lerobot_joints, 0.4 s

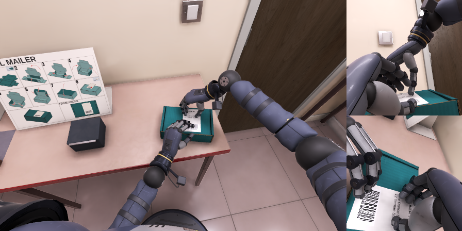R joints 53 19 -61 72 79 -64 -40, 552 -2 81, -8 2 -100, 18 98 1, 32, tips 15 23 125, 21 70 125, 4 70 125, -13 71 121, -28 73 109. L joints -18 -4 -19 98 162 -19 -144, 464 -8 92, 72 -57 -39, -56 -16 -81, 22, tips 17 -26 124, 21 -63 125, 4 -63 125, -13 -64 122, -28 -66 109. Torso joints 810. Base. Head 9 54. Camera 120 11 661, 58 9 -81, 15 -99 0
{"right_j1.pos": 52.7, "right_j2.pos": 18.8, "right_j3.pos": -61.0, "right_j4.pos": 72.2, "right_j5.pos": 79.3, "right_j6.pos": -64.5, "right_j7.pos": -40.3, "right_grip.pos": 33, "right_thumb_x.pos": 15.1, "right_thumb_y.pos": 23.2, "right_thumb_z.pos": 124.6, "right_index_x.pos": 21.0, "right_index_y.pos": 70.1, "right_index_z.pos": 125.2, "right_middle_x.pos": 3.7, "right_middle_y.pos": 69.8, "right_middle_z.pos": 125.2, "right_ring_x.pos": -12.7, "right_ring_y.pos": 71.2, "right_ring_z.pos": 121.4, "right_little_x.pos": -27.5, "right_little_y.pos": 73.1, "right_little_z.pos": 109.1, "left_j1.pos": -18.4, "left_j2.pos": -3.7, "left_j3.pos": -18.8, "left_j4.pos": 97.6, "left_j5.pos": 161.6, "left_j6.pos": -19.3, "left_j7.pos": -144.4, "left_grip.pos": 23, "left_thumb_x.pos": 16.7, "left_thumb_y.pos": -26.3, "left_thumb_z.pos": 123.7, "left_index_x.pos": 21.4, "left_index_y.pos": -63.3, "left_index_z.pos": 125.5, "left_middle_x.pos": 4.1, "left_middle_y.pos": -63.0, "left_middle_z.pos": 124.9, "left_ring_x.pos": -12.6, "left_ring_y.pos": -64.0, "left_ring_z.pos": 122.0, "left_little_x.pos": -27.6, "left_little_y.pos": -65.8, "left_little_z.pos": 109.1, "t1.pos": 810.0, "forward.pos": 0.0, "left.pos": 0.0, "turn_left.pos": 0.0, "pan.pos": 8.6, "tilt.pos": 54.4}

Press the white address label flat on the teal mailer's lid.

{"right_j1.pos": 52.8, "right_j2.pos": 18.9, "right_j3.pos": -61.2, "right_j4.pos": 72.5, "right_j5.pos": 79.1, "right_j6.pos": -64.9, "right_j7.pos": -39.6, "right_grip.pos": 36, "right_thumb_x.pos": 15.2, "right_thumb_y.pos": 23.6, "right_thumb_z.pos": 123.8, "right_index_x.pos": 21.0, "right_index_y.pos": 70.2, "right_index_z.pos": 124.9, "right_middle_x.pos": 3.4, "right_middle_y.pos": 76.1, "right_middle_z.pos": 127.6, "right_ring_x.pos": -12.7, "right_ring_y.pos": 71.5, "right_ring_z.pos": 121.4, "right_little_x.pos": -27.5, "right_little_y.pos": 72.9, "right_little_z.pos": 109.1, "left_j1.pos": -26.8, "left_j2.pos": -1.1, "left_j3.pos": -19.9, "left_j4.pos": 107.4, "left_j5.pos": 162.0, "left_j6.pos": -18.1, "left_j7.pos": -145.3, "left_grip.pos": 19, "left_thumb_x.pos": 15.6, "left_thumb_y.pos": -30.4, "left_thumb_z.pos": 124.7, "left_index_x.pos": 21.3, "left_index_y.pos": -63.4, "left_index_z.pos": 125.5, "left_middle_x.pos": 4.1, "left_middle_y.pos": -62.8, "left_middle_z.pos": 124.9, "left_ring_x.pos": -12.6, "left_ring_y.pos": -64.6, "left_ring_z.pos": 121.5, "left_little_x.pos": -27.8, "left_little_y.pos": -65.5, "left_little_z.pos": 109.0, "t1.pos": 810.2, "forward.pos": -0.1, "left.pos": 0.0, "turn_left.pos": 0.0, "pan.pos": 8.5, "tilt.pos": 54.4}
